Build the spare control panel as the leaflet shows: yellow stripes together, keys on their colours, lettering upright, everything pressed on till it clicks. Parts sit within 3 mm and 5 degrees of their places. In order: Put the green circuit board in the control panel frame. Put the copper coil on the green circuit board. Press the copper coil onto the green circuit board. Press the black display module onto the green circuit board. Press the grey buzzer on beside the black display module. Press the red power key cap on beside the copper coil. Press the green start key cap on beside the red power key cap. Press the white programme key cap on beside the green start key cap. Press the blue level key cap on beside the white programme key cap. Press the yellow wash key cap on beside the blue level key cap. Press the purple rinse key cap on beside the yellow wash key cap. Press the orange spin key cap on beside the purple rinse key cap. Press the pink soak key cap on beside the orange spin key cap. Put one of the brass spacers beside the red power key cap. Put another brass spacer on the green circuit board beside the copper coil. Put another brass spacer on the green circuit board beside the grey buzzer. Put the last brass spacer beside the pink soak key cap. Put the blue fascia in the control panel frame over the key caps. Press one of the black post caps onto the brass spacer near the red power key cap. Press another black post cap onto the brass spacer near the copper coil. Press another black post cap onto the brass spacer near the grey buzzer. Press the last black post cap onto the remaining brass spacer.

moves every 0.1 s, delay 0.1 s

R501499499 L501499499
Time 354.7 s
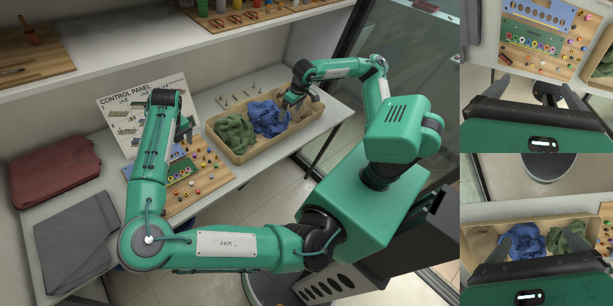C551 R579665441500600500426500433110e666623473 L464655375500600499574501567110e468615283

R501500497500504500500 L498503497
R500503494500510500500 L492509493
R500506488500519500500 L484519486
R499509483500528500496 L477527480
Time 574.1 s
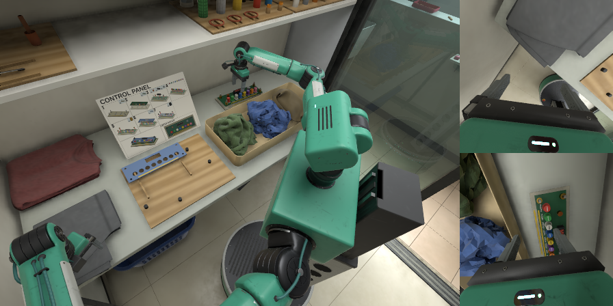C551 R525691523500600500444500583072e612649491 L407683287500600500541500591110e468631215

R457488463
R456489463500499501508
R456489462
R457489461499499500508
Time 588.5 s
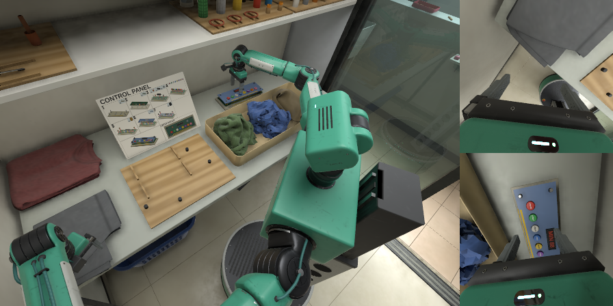C551 R522700533500600500445500584072e606651492 L407683287500600500541500591110e468631215

R462492458e473499502
R462492458500500500487e471499501
R463493457e469500501
R463493457500500500488e467500500
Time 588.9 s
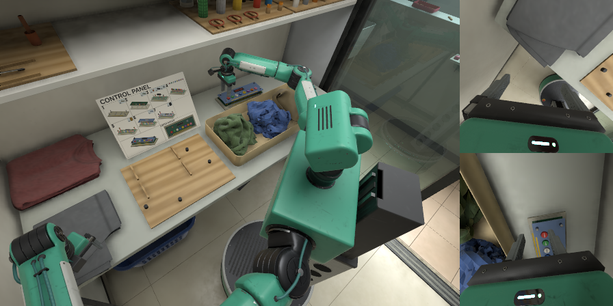C551 R506696515500600501445499584046e596650492 L407683287500600500541500591110e468631215

R464494457e466499498
R464494456499500500491e465497496
R465495455
R466496454
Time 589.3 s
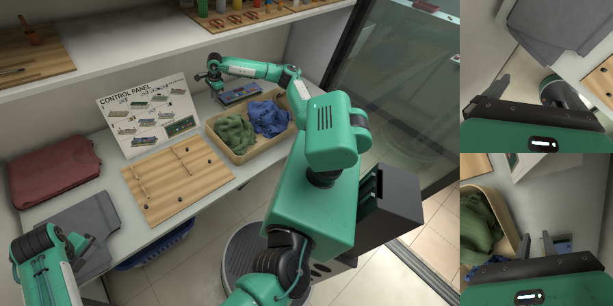C551 R490694497500600500445500584025e583650492 L407683287500600500541500591110e468631215

R469497452
R472498451
R474499449
R476500448
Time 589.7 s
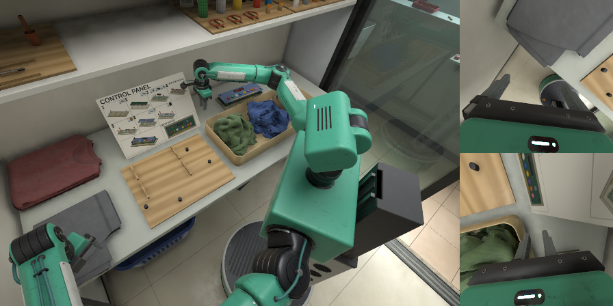C551 R477693477501600500446500584025e569649489 L407683287500600500541500591110e468631215

R479500447
R482499447e467498487
R485499446e469497487
R487500446
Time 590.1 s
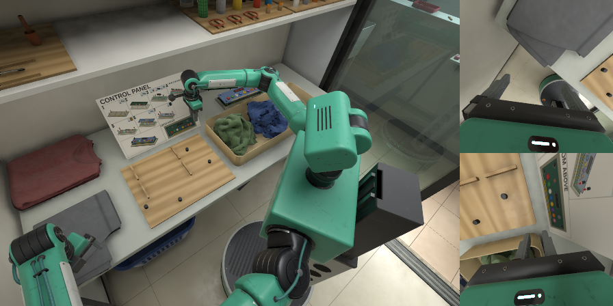C551 R467693455501600500445500584025e555649484 L407684287500600500541500591110e468631215

R488508448
R489519453
R493534467
R496542481
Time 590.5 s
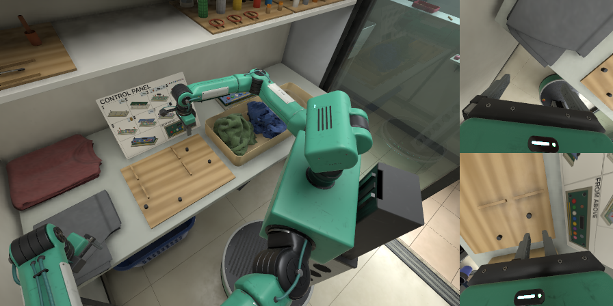C551 R462697434501600500445500584025e543651478 L407684286500600500541500591110e468631215

R500539492
R501528497
R501513499
R501504500
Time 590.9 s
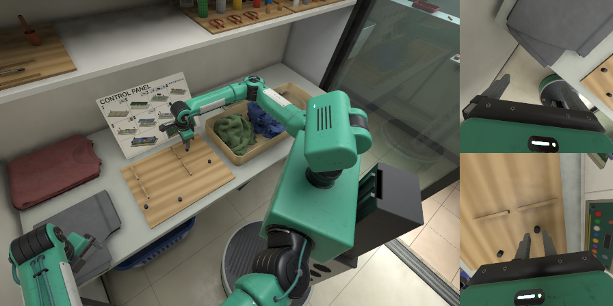C551 R461711428501600500445500584025e541658476 L407684287500600500541500591110e468631215

R501499501
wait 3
R502499501
R502499502
hold
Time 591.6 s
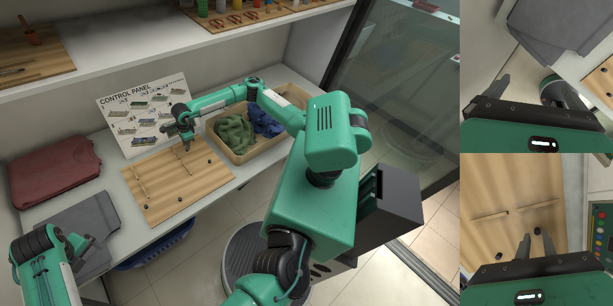C551 R461714428500600500445500584025e541659476 L407684286500600500541500591110e468631215

hold
hold
R501505501
R501510501
R502513501
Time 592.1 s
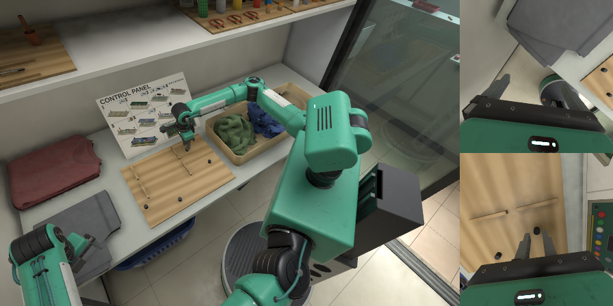C551 R461714429500600500445500584025e541659477 L407684286500600500541500591110e468631215

R502513501
R501510501
R501506500
hold
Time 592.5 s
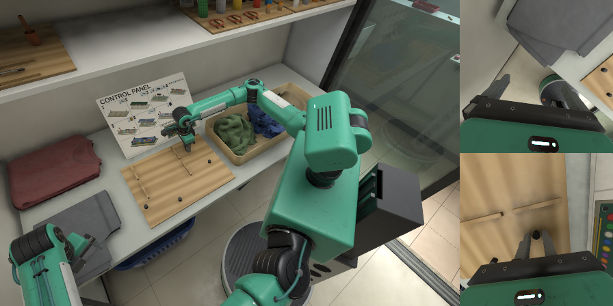C551 R461720429501600500445500584025e541662476 L407684286500600500541500591110e468631215

hold
hold
R501499501500500501475
hold
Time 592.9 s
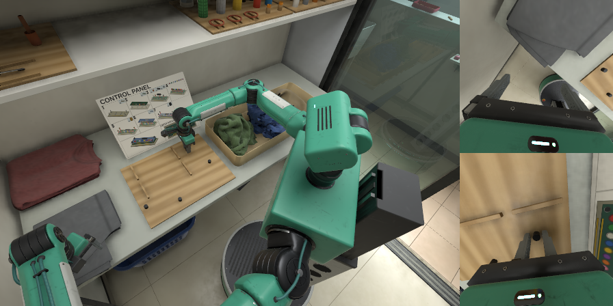C551 R461720429500600500445500584025e541662476 L407684286500600500541500591110e468631215

hold
hold
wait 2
R501488500
R501475501
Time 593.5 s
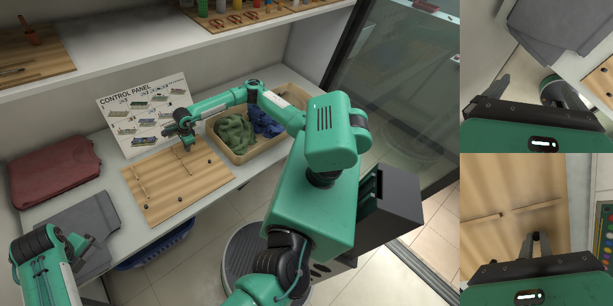C551 R461720429500600500445500584015e542662477 L407684286500600500541500591110e468631215

R501460504
R502453509
R503455521
R505464534e512480508
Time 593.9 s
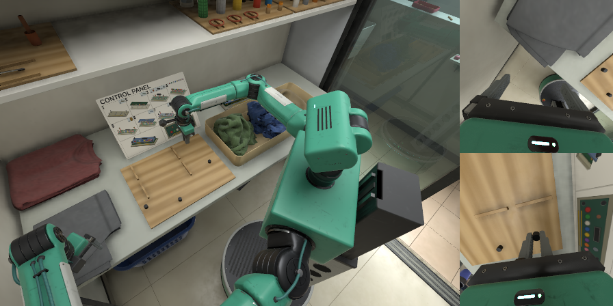C551 R461706431499600500445500584015e542656478 L407684286500600500541500591110e468631215

R506478546
R507489553
R511498555
R514499554
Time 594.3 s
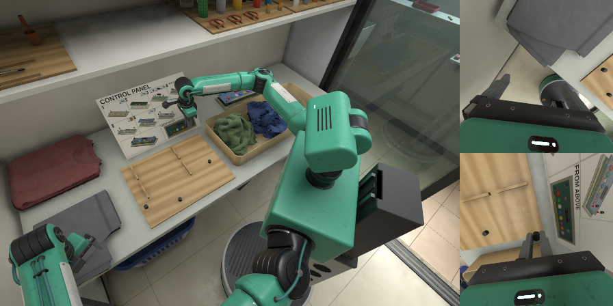C551 R463696451500600500445500584015e550650482 L407683286500600500541500591110e468631215

R518500552
R522499551
R527500548
R531501546
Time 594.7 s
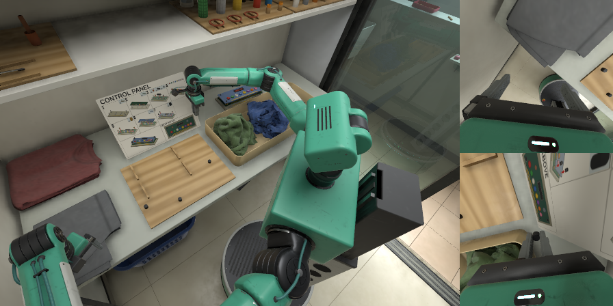C551 R469696470500600500445500584015e561651487 L407683287500600500541500591110e468631215

R534503544
R536504543
R537505541
R538505540e532498505
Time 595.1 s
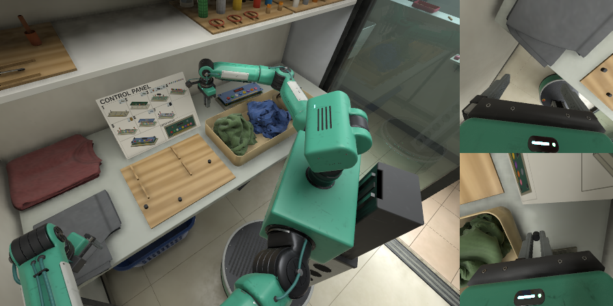C551 R484698491499600500445500584015e576651491 L407683287500600500541500591110e468631215

R538505540
R538505540
R537506538
R535506535
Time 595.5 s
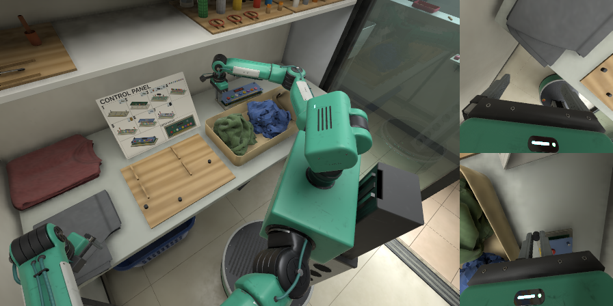C551 R500700508499600500445500584015e591651492 L407683287500600500541500591110e468631215

R528506527501500499500
R519505518
R509503508
R503500502500500500500
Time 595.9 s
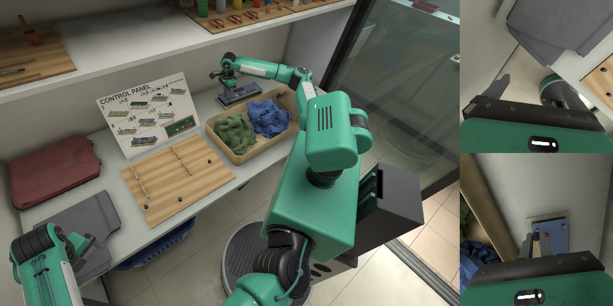C551 R510703519500600500445500584015e599652492 L407683287500600500541500591110e468631215

hold
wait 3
R500499498
hold
hold
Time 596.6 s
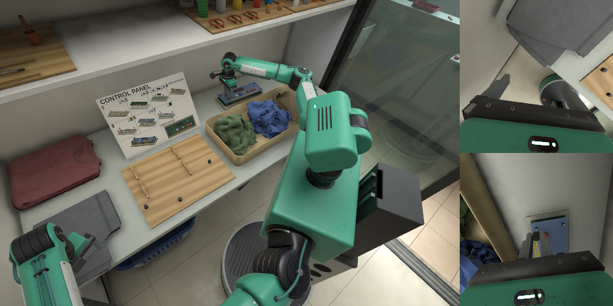C551 R510703519500600500445500584015e600652492 L407683287500600500541500591110e468631215

hold
R501504500
R502509500
R502511500
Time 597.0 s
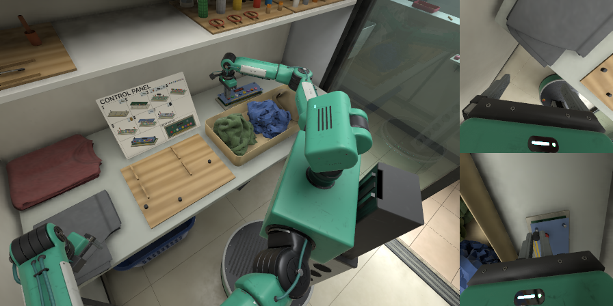C551 R510704519500600500445500584015e599652492 L407683287500600500541500591110e468631215

R501509500
R501507500
R501506499
R501507499
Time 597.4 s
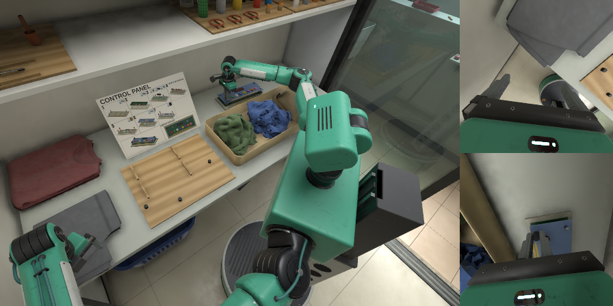C551 R510708519500600500445500584015e600653492 L407683287500600500541500591110e468631215

R501508499
R500508499
R500506499
R501506499
